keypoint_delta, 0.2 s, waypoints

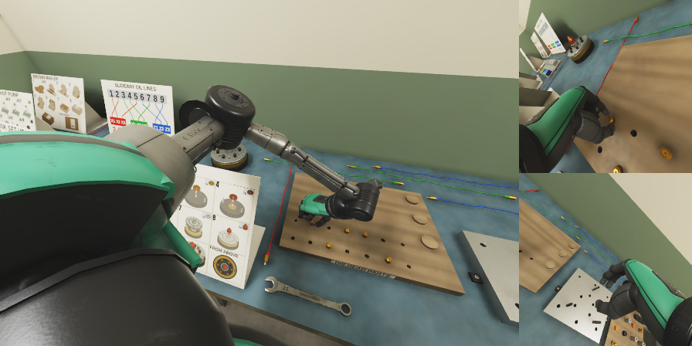R 625 250 138, 1 100 1, 24 -1 97, 31, tips 15 23 124, 24 70 125, 6 70 125, -10 40 66, -21 39 60. L 161 509 355, 0 100 0, 60 0 -80, 10, tips 15 -29 124, 15 -65 126, 6 -43 74, -10 -41 66, -22 -39 59. Base. Head 43 40. Camera 557, -1 66 75, 100 2 0

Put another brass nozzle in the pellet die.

R502500500496501496498501505t500500499r500500499l500500500 L502510500492501506501501495t500495500i501506500m500500500r500500499l500500499 B500500500 E496500
